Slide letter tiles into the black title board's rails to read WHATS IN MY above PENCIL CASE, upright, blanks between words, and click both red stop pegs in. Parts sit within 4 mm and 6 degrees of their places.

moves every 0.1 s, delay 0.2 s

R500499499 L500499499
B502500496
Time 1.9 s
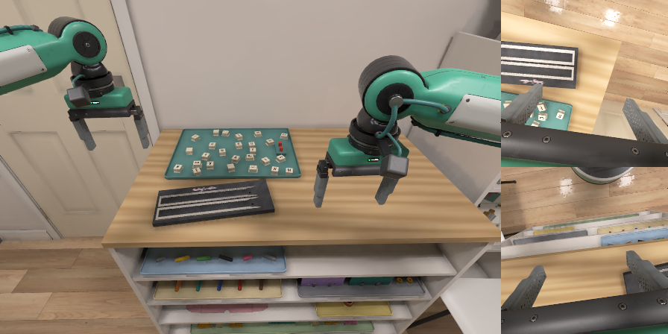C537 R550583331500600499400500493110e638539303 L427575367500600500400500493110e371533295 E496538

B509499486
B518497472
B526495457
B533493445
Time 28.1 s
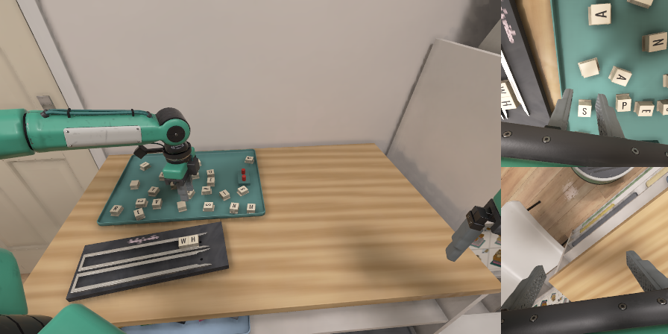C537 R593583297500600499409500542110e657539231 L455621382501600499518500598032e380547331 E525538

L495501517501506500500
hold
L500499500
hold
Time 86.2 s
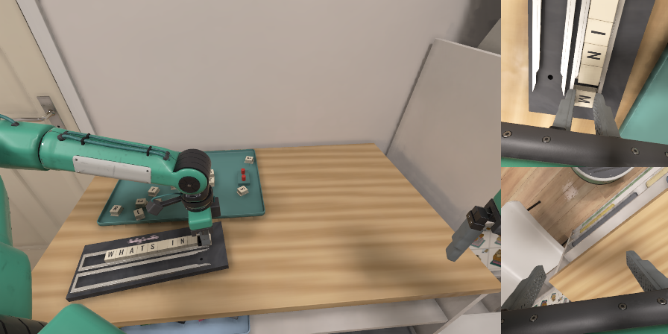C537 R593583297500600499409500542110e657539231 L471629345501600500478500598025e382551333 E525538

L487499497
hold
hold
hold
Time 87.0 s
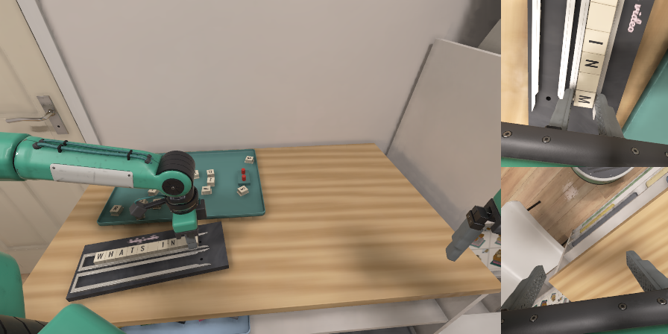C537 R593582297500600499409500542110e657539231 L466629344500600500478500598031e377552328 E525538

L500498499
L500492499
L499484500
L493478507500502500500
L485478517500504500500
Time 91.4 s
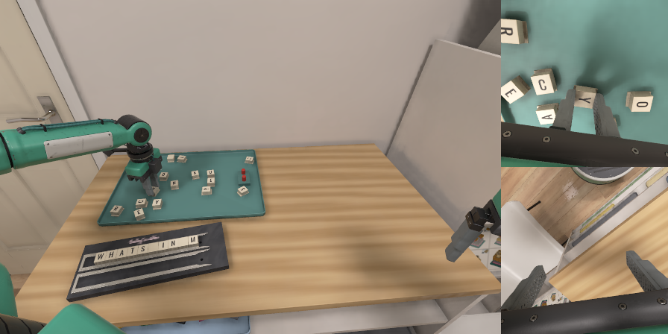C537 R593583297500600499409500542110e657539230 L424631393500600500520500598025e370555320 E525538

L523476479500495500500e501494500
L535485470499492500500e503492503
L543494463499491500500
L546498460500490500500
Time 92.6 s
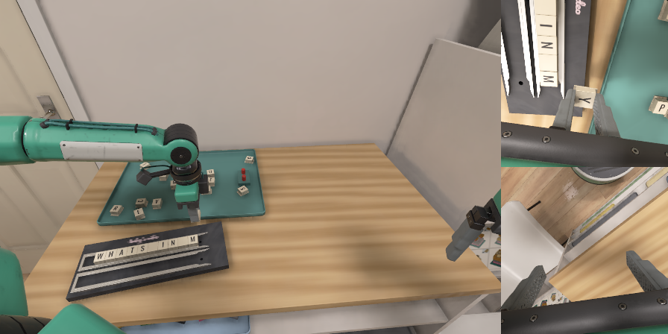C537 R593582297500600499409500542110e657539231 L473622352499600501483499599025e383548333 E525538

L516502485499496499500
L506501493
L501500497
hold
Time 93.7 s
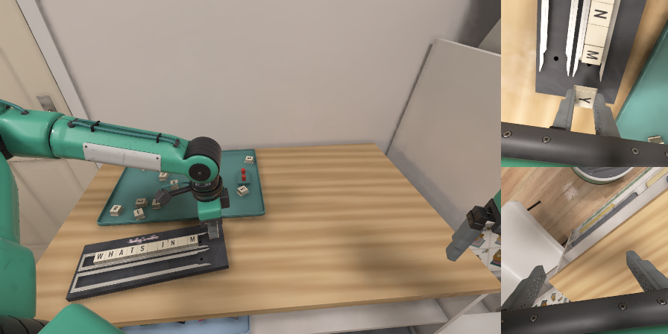C537 R593582297500600499409500542110e657539231 L479623347500600500478500598025e389547338 E525538

L499507499
L499515499
L497517499e501503502
L496512499
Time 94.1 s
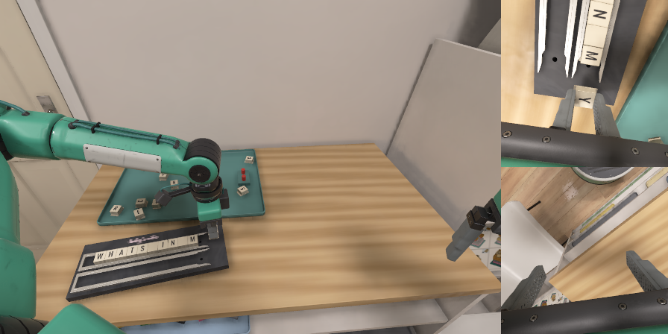C537 R593582297500600499409500542110e657539231 L479626347500600500478500598025e389548339 E525538

L492507497
L487504495
L481502495
L477502494500499500500
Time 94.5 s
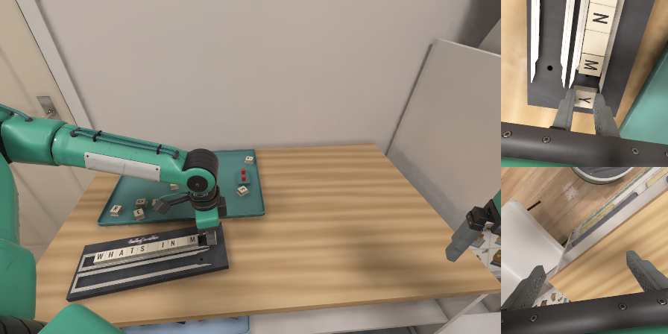C537 R593583297500600499409500542110e657539231 L476630346500600500478500598025e387549337 E525538

L475502494
L477501494
L484501496
L491500498
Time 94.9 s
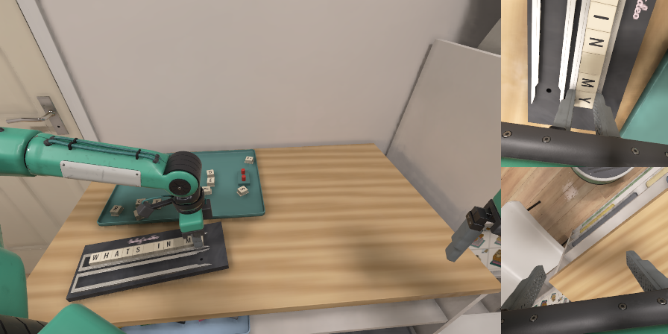C537 R593583297500600499409500542110e657539231 L466630344501600500477500597025e378552329 E525538

hold
hold
hold
L499500499500500500510
L499500499500500500507
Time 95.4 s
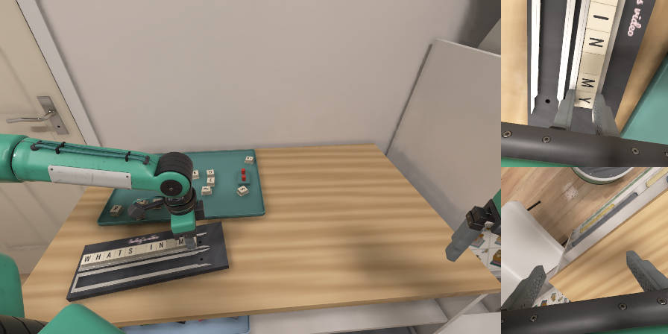C537 R593583297500600499409500542110e657539231 L465630344500600500477500597025e376552328 E525538

hold
hold
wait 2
L501498499
L501491499
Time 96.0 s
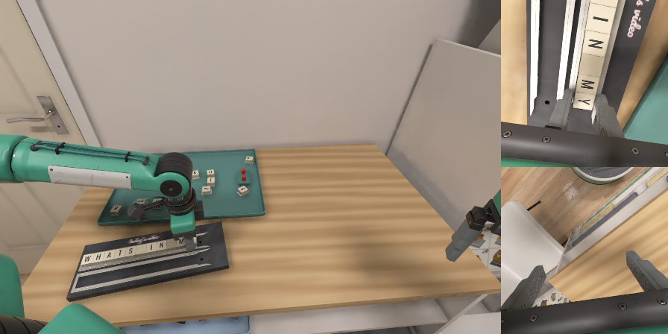C537 R593583297500600499409500542110e657539231 L465630344500600500477500597032e376553327 E525538

L500484501500499500500
L500477508500493500500
L501476517500485500500
L501483531500473500500e509490507
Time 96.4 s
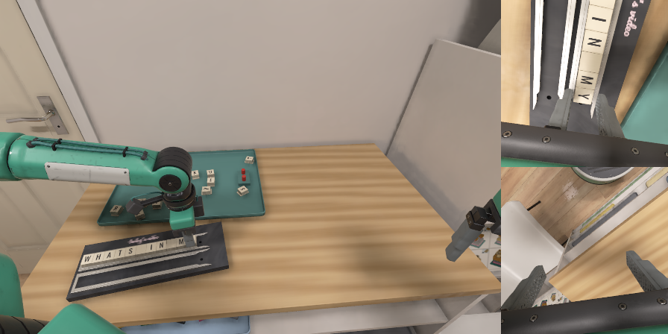C537 R593583297500600499409500542110e657539231 L465625345500600500474500596032e376551327 E525538

L502493543500464500500
L502498549500459500500
L502500550500457500500
L501500550501457500500
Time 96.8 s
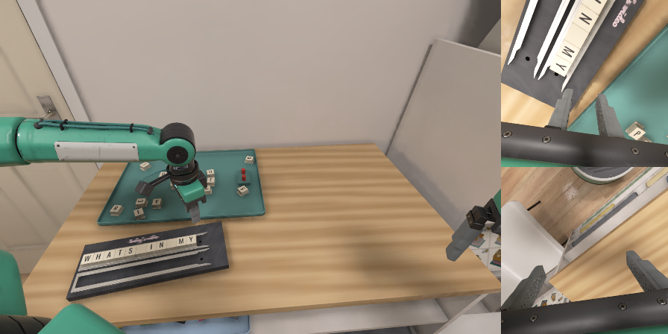C537 R593582297500600499409500542110e657539231 L465620361500600499433501574032e380548330 E525538

L502500550501458500500e521494517
L502502549501458500500e522494517
L502502548501459500500e523496517
L501503537501468500500e521499515
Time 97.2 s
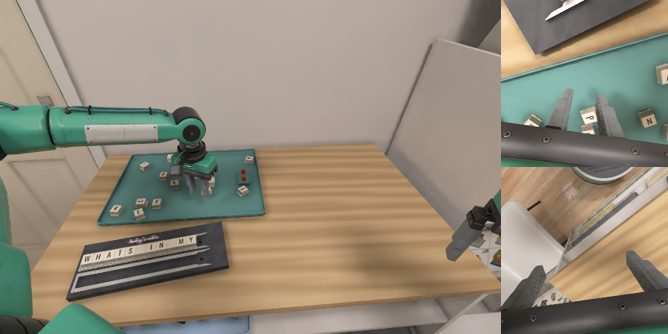C537 R593583297500600499409500542110e657539230 L466621385500600500401500514032e387546337 E525538

L501502525501479500500
L500501511501489500500
hold
L500499499
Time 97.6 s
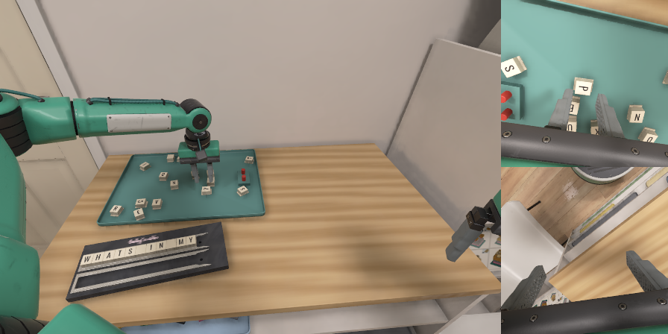C537 R593583297500600499409500542110e657539230 L466623394500600500401500486032e393546341 E525538

hold
L500500499
L500506499
L500513499
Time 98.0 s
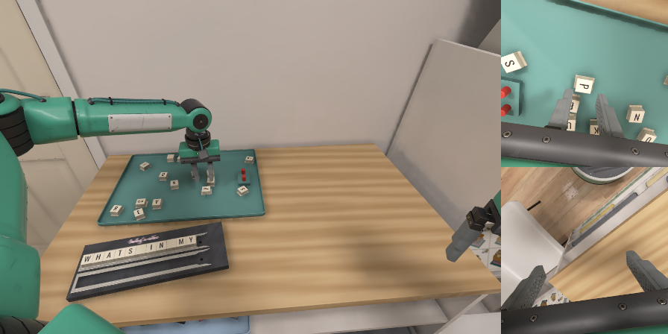C537 R593583297500600499409500542110e657539230 L466623395500600500401500486032e393546341 E525538

L500519499
L500521499
L500518499
L500512499
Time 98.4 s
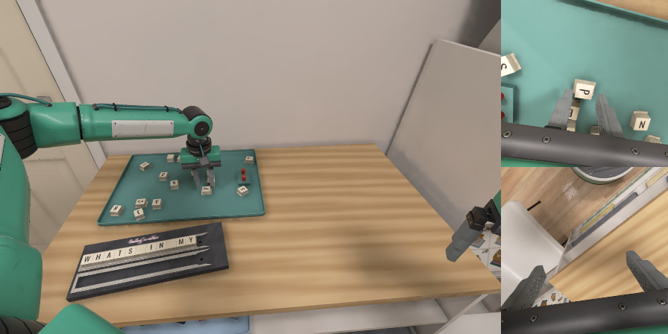C537 R593583297500600499409500542110e657539230 L466630395500600500401500486032e394549342 E525538

L500505499
hold
hold
L500499499500500500468
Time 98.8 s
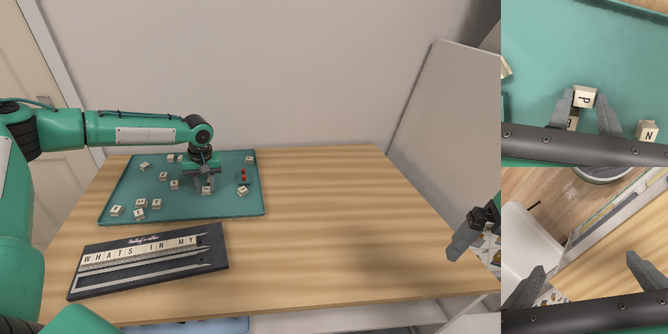C537 R593583297500600499409500542110e657539230 L466633395500600500401500486032e394550342 E525538

hold
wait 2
L500497498
L500488498
L501477497500501500500e500491499
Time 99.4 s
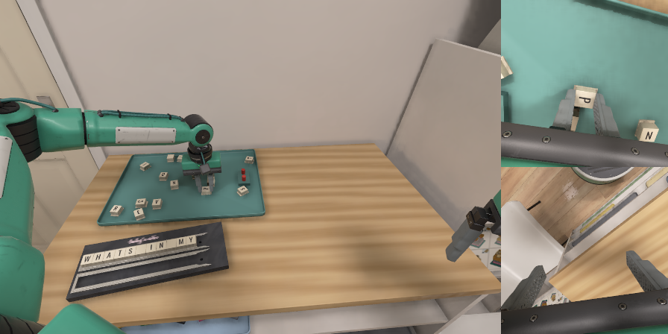C537 R593583297500600499409500542110e657539230 L466633394500600500401500486025e394550342 E525538

L503471490500507500500e496489496
L505473478500515500500e493491494
L509481461500527500500e491495493
L513490447500537500500e491497493
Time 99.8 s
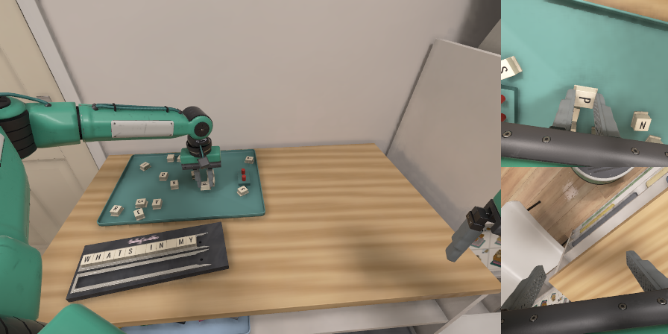C537 R593583297500600499409500542110e657539230 L467625392500600500400500493025e392547340 E525538

L515497440500542500500
L515499438499542500500
L515500439499543501500
L515501439499543500500e504498502
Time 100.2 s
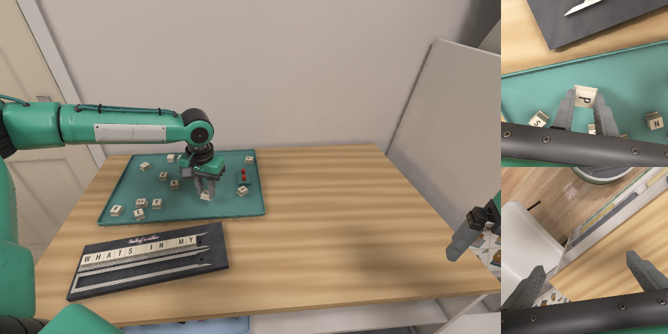C537 R593583297500600499409500542110e657539230 L472621371500600501410500544025e388546337 E525538

L515503439500543500500e506496504
L514503441500540500500
L511503453499532500500
L508503468499522500500
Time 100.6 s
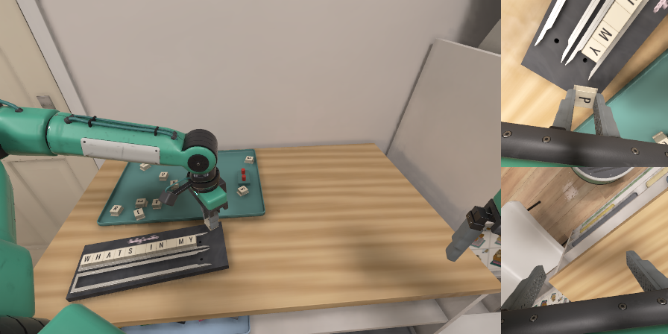C537 R593582297500600499409500542110e657539231 L479622346500600501452499588025e389545338 E525538

L504502484499511500500
hold
L500499499
hold
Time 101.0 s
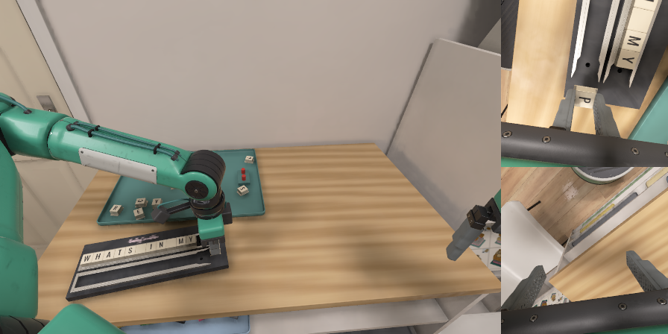C537 R593582297500600499409500542110e657539231 L482623335500600500478500598025e392545340 E525538

L500501499
L500507499
L500514499
L498516499
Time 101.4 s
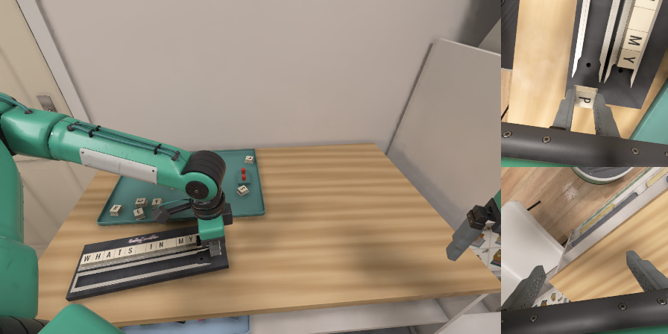C537 R593582297500600499409500542110e657539231 L482624335500600500477500597025e392546340 E525538

L496513498
L491508497
L487504496
L481502495e483501488
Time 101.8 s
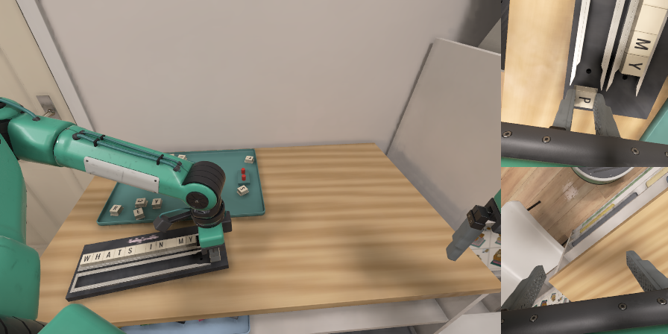C537 R593582297500600499409500542110e657539230 L480629334500600500477500597025e391549340 E525538

L477502494
L476501495
L479500495
L487500497
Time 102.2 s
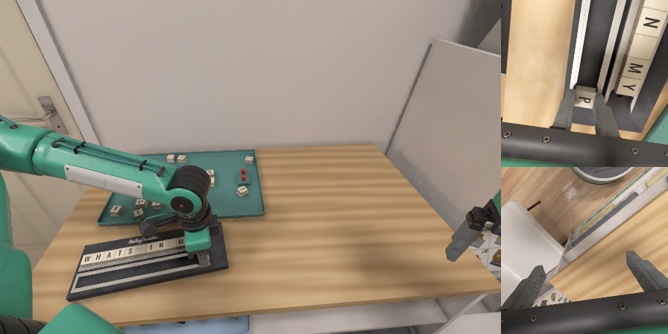C537 R593583297500600499409500542110e657539231 L472630333501600500477500597025e382550333 E525538

L495500498
hold
hold
L500499499
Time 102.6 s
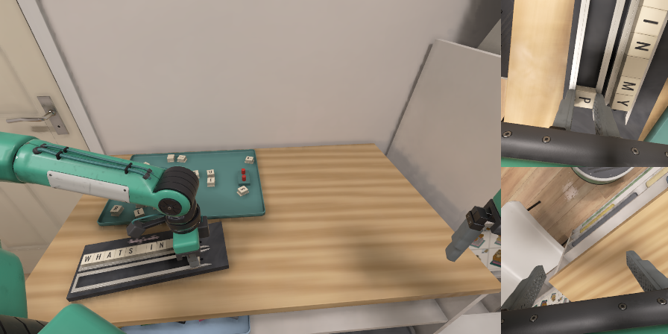C537 R593583297500600499409500542110e657539231 L469630332500600500478500597025e379551330 E525538

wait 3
L500499499500500500510
L500499499500500500507
hold
L500493499
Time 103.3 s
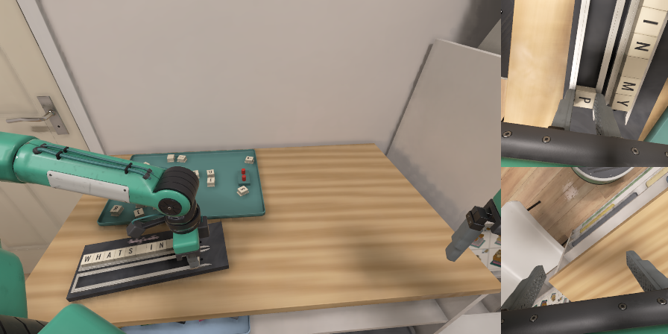C537 R593583297500600499409500542110e657539231 L469630332500600500477500597035e379551330 E525538

L500486500501500500500
L500479507
L500476517500501500500
L500482535500502500500
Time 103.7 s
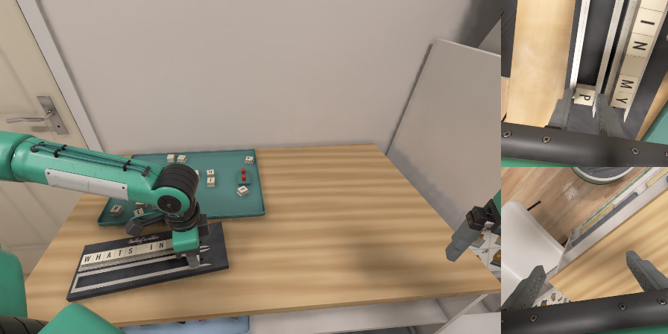C537 R593583297500600499409500542110e657539231 L469626332500600500478500597032e378550329 E525538

L500491550500503500500
L500498559500504500500e512494510
L500499560500504500500
L500499559501504500500
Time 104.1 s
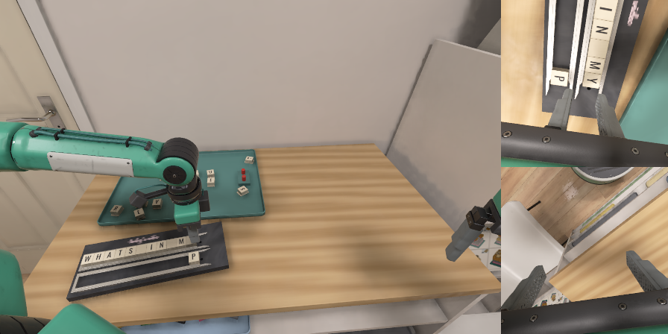C537 R593583297500600499409500542110e657539231 L469620349500600500481500598032e380548331 E525538

L500499559501504500500
L500499560501504500500e522495517
L500501560501503500500e526496519
L501501560501503500500e529496520
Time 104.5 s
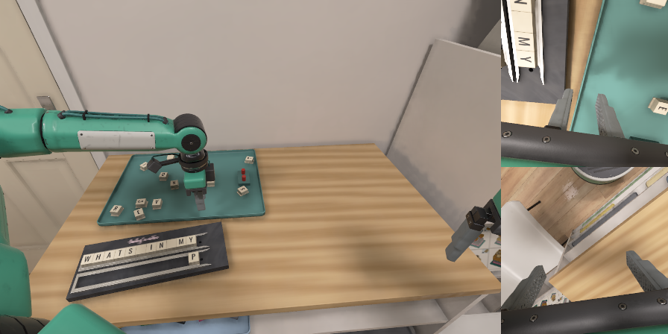C537 R593583297500600499409500542110e657539231 L469621374500600499487501599032e387547337 E525538

L501503559501504500500
L500503548
L500503533501502500500
L500502517
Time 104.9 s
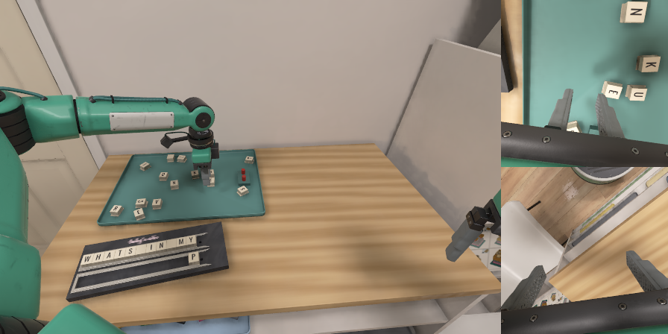C537 R593583297500600499409500542110e657539230 L468622398500600499492501600032e398546344 E525538

L500500506
hold
hold
L500506499
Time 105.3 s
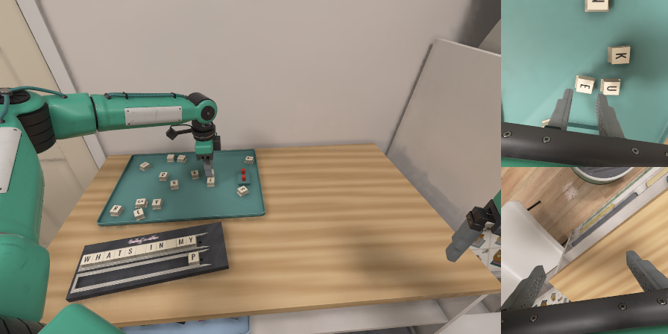C537 R593583297500600499409500542110e657539230 L468622405501600500493500600032e400547345 E525538

L500513499
L500520499
L500522500
L500518499
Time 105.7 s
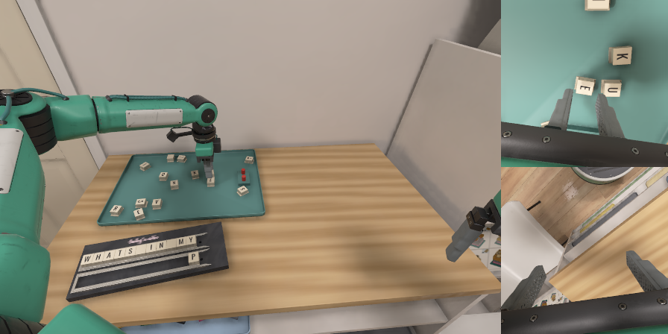C537 R593583297500600499409500542110e657539230 L468626405500600500493500600032e401549346 E525538

L500512499
L500505499e504500502
hold
hold
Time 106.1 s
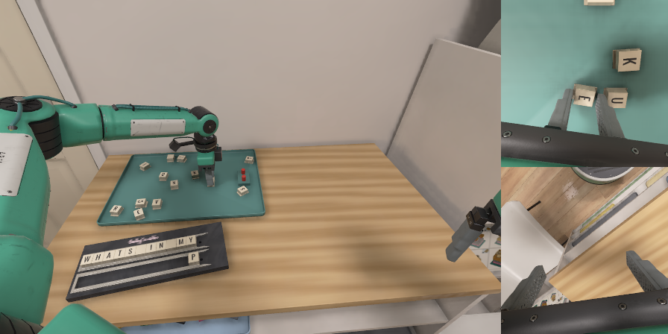C537 R593583297500600499409500542110e657539230 L468633405500600500493500600032e402551346 E525538

hold
L500499499500500501468
hold
L500499499
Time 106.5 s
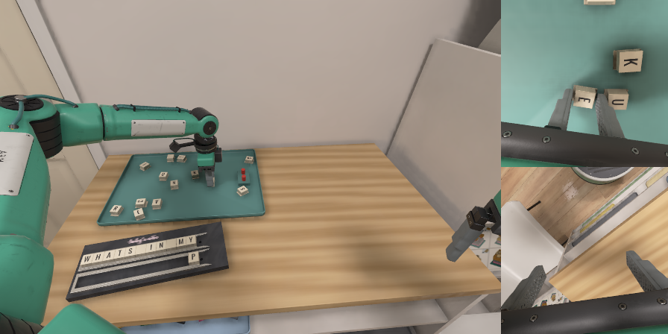C537 R593583297500600499409500542110e657539230 L468633405500600500493500600026e402551346 E525538

hold
L500497498
L500488498
L500477497
L501471490
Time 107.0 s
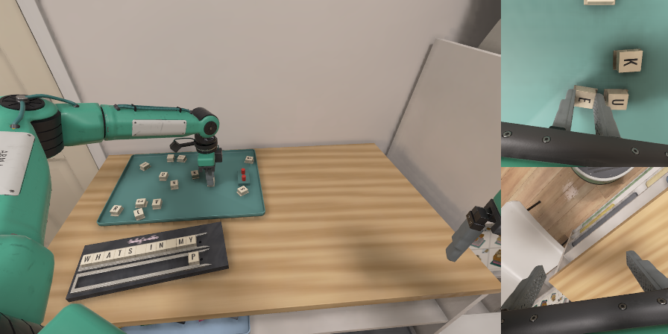C537 R593583297500600499409500542110e657539230 L468633405499600500493500600025e402550346 E525538

L503473479500499500500
L507481462500498500500e488491492
L509491448500497500500e485493490
L511497441500496500500e485497490
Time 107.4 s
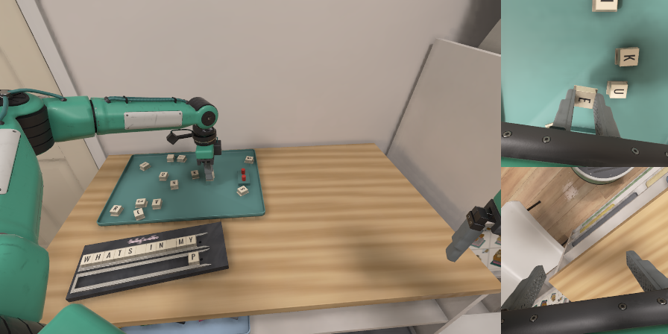C537 R593583297500600499409500542110e657539230 L469622399500600500492500600025e397546343 E525538

L510499440499496500500e486500491
L510500440499496500500e492500494
L511500441499496500500e494500496
L511500440500496500500e498499498
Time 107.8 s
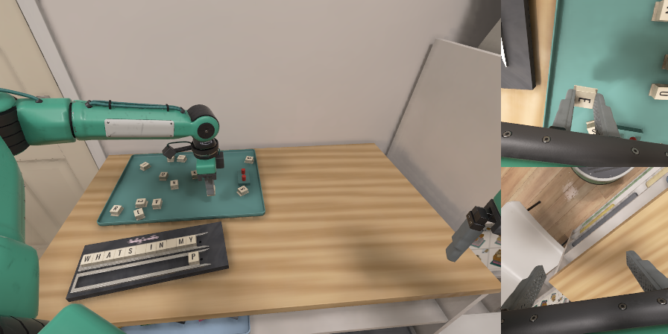C537 R593583297500600499409500542110e657539230 L474621376500600501486499599025e391545339 E525538

L511501440500496500500e500499500
L511502440499497499500e503499502
L510504442499497500500
L508504454499497500500
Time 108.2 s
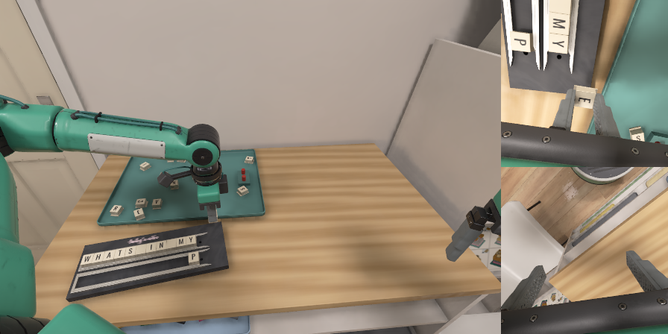C537 R593583297500600499409500542110e657539231 L479622352500600501481499598025e390545338 E525538

L505504469
L503502484
hold
hold
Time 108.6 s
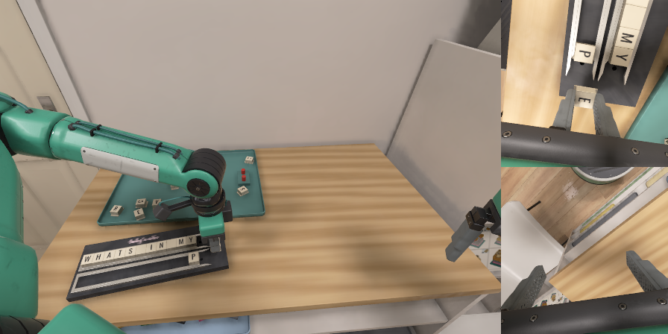C537 R593583297500600499409500542110e657539231 L482623335500600500478500597025e392546340 E525538

hold
L499507499
L499514499
L498516498
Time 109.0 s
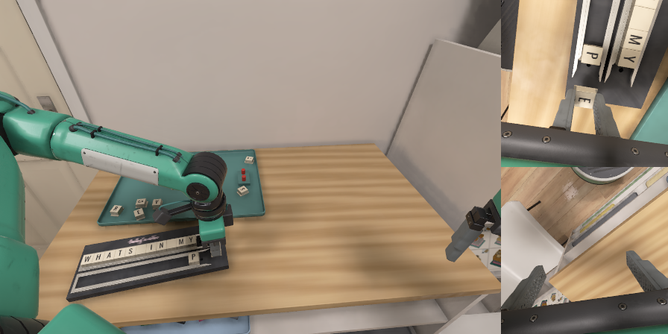C537 R593583297500600499409500542110e657539231 L482626335500600500478500597025e392546341 E525538

L496512498
L491508497
L487504496
L481502495
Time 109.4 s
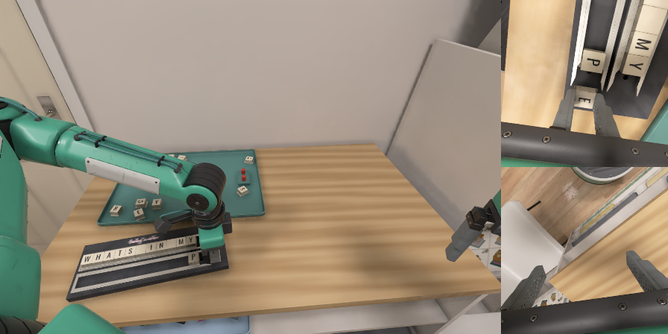C537 R593583297500600499409500542110e657539230 L480630334500600500478500597025e391549340 E525538

L477502495
L476502494e479503483
L478501494
L486500496
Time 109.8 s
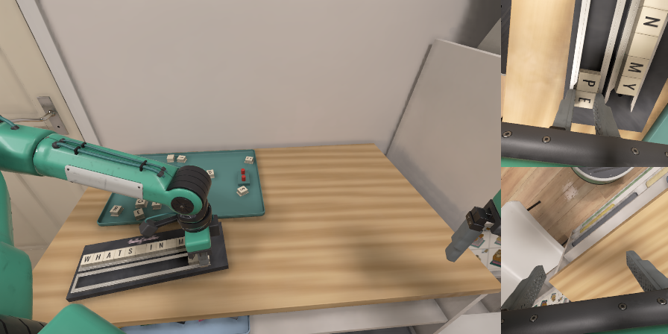C537 R593583297500600499409500542110e657539231 L472630333500600500478500597025e383550334 E525538

hold
hold
hold
L500500499500500500510
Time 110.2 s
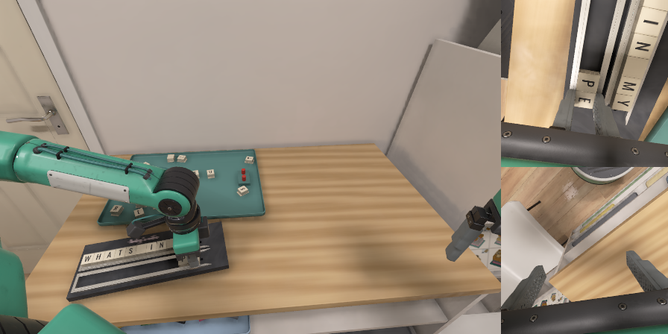C537 R593583297500600499409500542110e657539231 L469630332500600500478500597025e380551331 E525538

L500500499500500500507
hold
hold
L500498499
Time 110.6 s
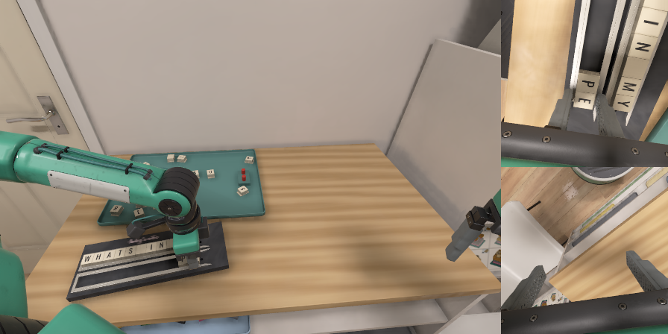C537 R593583297500600499409500542110e657539231 L469630332500600500478500597032e380551331 E525538

L500491499
L499484501
L496477509
L491476519
L484484535500499500500
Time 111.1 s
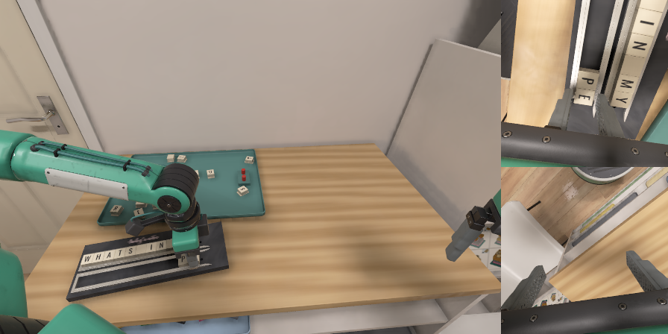C537 R593583297500600499409500542110e657539231 L468625333500600500478500598032e378550329 E525538

L479493550
L475498557
L474499558501499500500e496499495
L475499558
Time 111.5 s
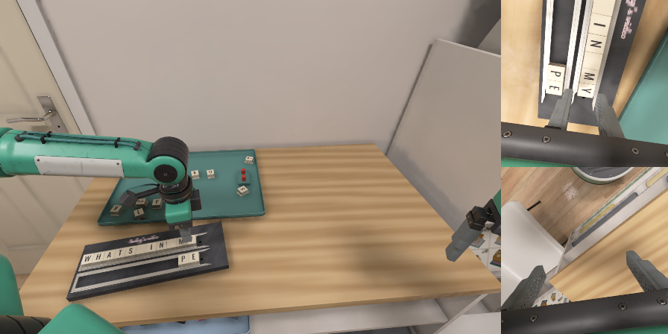C537 R593583297500600499409500542110e657539231 L462620349500600499477501597032e373551324 E525538

L476499557
L475500558
L476501557501499501500
L476502557
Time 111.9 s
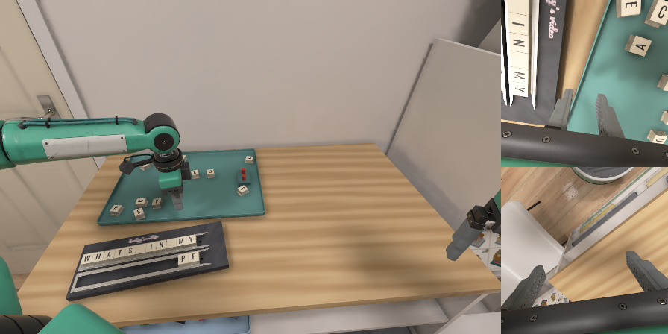C537 R593582297500600499409500542110e657539231 L451620373500600500476500597032e374550324 E525538

L476502556501499500500e517494517
L481503544
L488502529
L495502513
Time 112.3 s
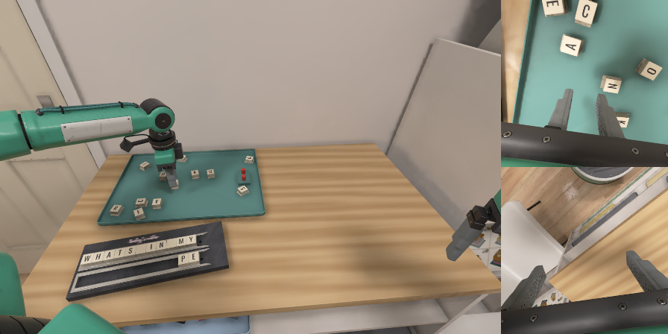C537 R593583297500600499409500542110e657539230 L441622396501600499475501597032e379549330 E525538

L499499504
hold
hold
hold
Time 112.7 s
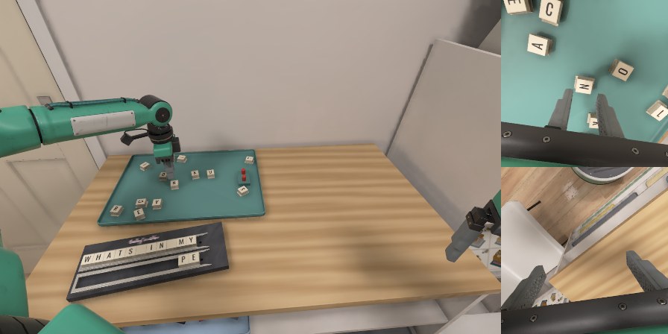C537 R593583297500600499409500542110e657539230 L438623402500600500475500597032e380549331 E525538

hold
hold
L501499498
hold
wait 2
